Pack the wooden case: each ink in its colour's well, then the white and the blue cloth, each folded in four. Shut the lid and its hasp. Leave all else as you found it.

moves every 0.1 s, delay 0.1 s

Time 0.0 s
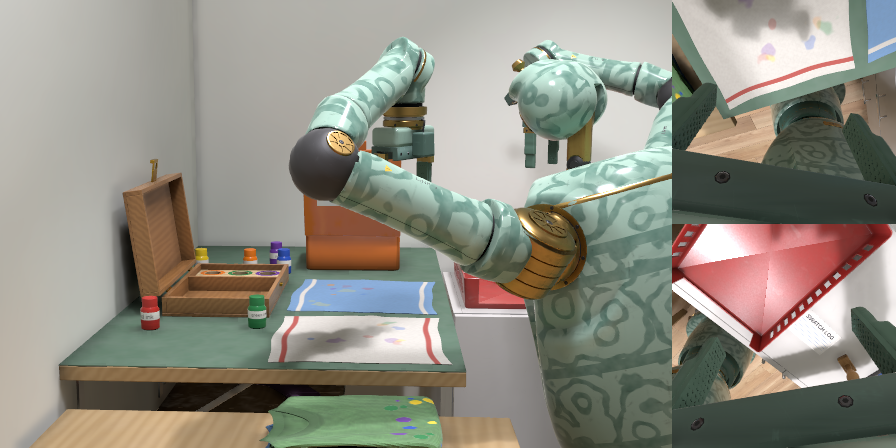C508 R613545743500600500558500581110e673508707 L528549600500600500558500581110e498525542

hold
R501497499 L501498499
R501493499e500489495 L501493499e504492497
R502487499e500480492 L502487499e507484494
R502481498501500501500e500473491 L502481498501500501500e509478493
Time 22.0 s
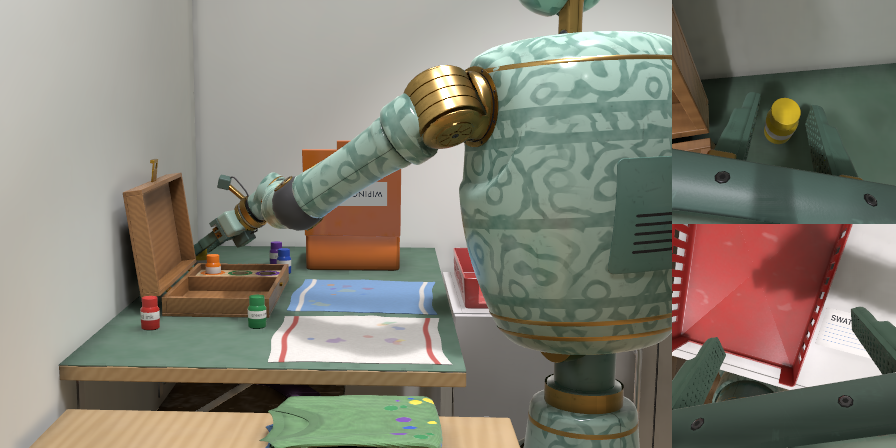C508 R619563733489597523590500544110e695529714 L430586725425557533540500592041e486550635

hold
L500499500500500500493
hold
hold
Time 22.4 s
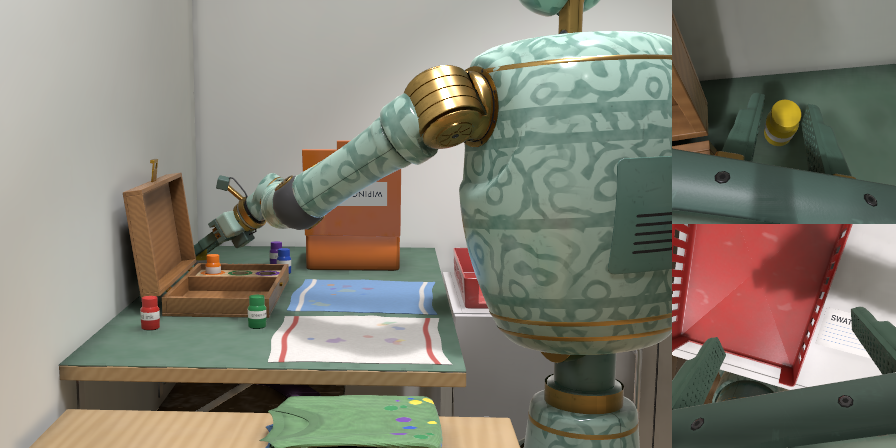C508 R619563733488597523590500544110e695529714 L430586725425557533540500592034e486550636

L500500500
L500500500500500500466
hold
L500500499
hold
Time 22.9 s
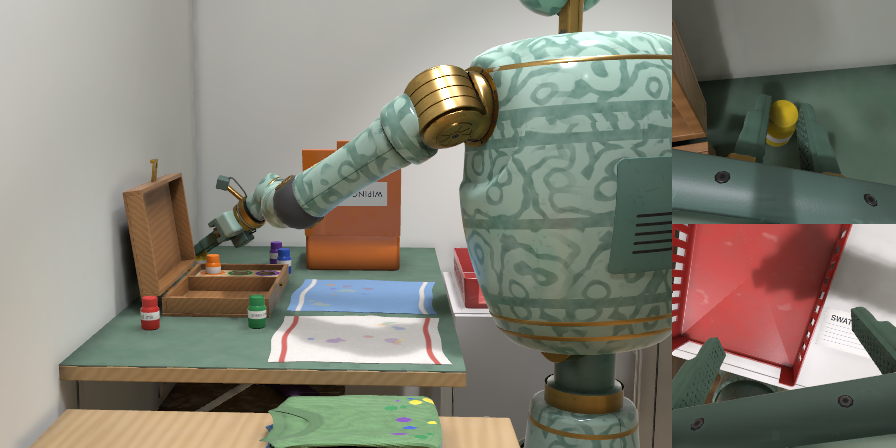C508 R619563733488597523590500544110e695529714 L429586725425557533540500592024e486550636

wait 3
L500489500
L500476499
L503461494e489492492
L508456486e487493485
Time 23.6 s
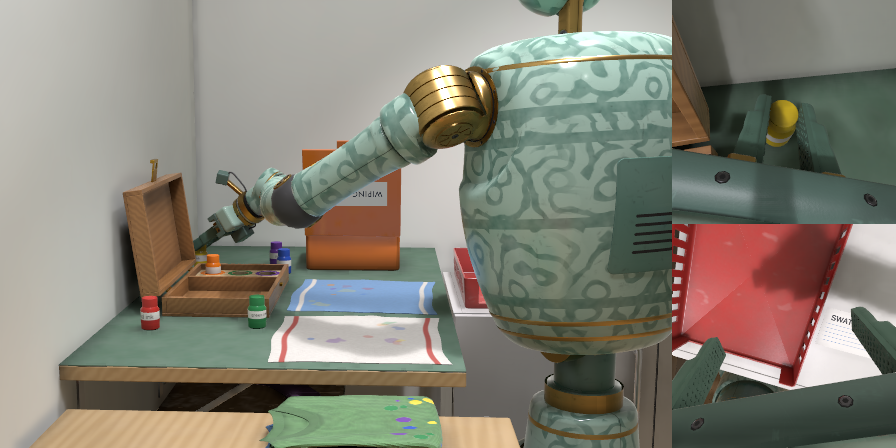C508 R619563733489597523590500544110e695529714 L429583725425557533540500592024e485549635

L515464473500499500500e487501473
L522480461e490510464
L526491453500499500500e492514457
L526496452e494512457
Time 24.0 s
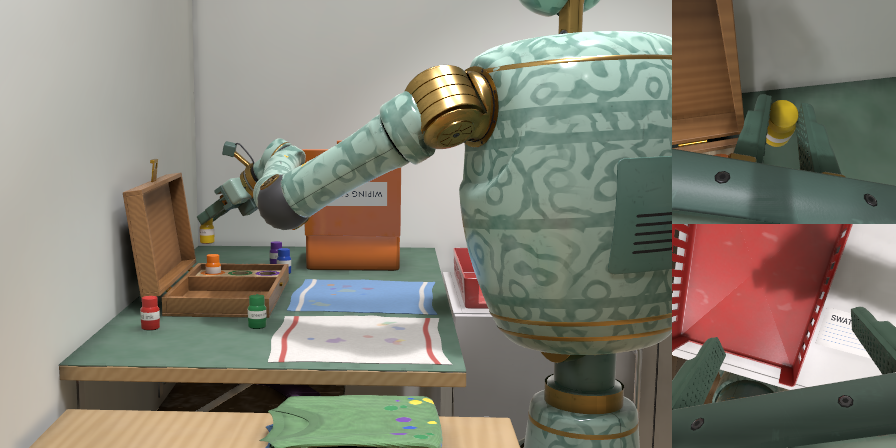C508 R619563733488597523590500544110e695529714 L436568714425557533540500592024e480549625

L527499452500499500500e496509458
L527501452e498507458
L524508457e500505462
L520517465e501504467
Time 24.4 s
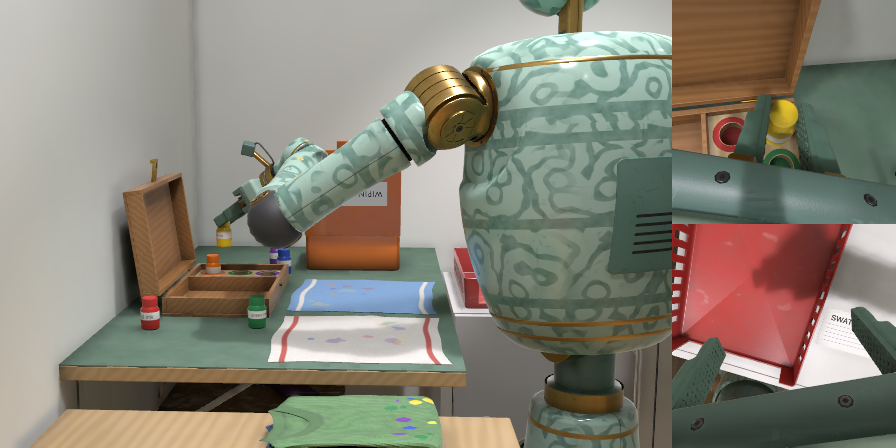C508 R619563733488597523590500544110e695529714 L447567694425557533540500592024e478553606

L512523478
L505524490
L502516497
hold
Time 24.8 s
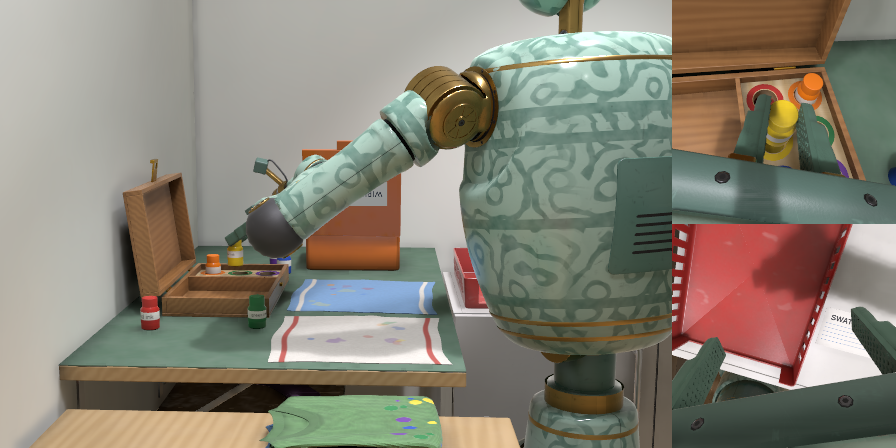C508 R619563733488597523590500544110e695529714 L452575684424557532539500592024e479555596

hold
hold
L501502500
L501505501
